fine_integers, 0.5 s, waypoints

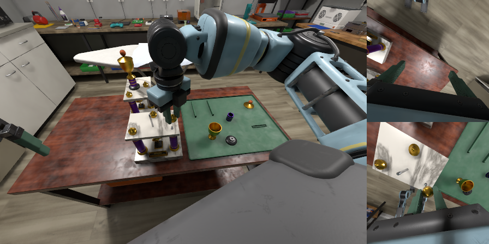R 467 -120 220, 1 0 -100, 36 -93 0, 26. L 477 265 246, 0 0 -100, 0 100 0, 110. Base. Head -26 49. Camera 208 -33 509, 59 -28 -76, -44 -90 0
46651,-12011,22032,-30876,-5785,-157,2605,47674,26489,24648,2,-31411,7,11000,0,0,0,-4513,8600

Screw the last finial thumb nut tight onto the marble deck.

46470,-11398,22158,-30797,-6203,-158,2006,47678,26471,24599,0,-31415,0,11000,-10,-12,0,-4507,8590
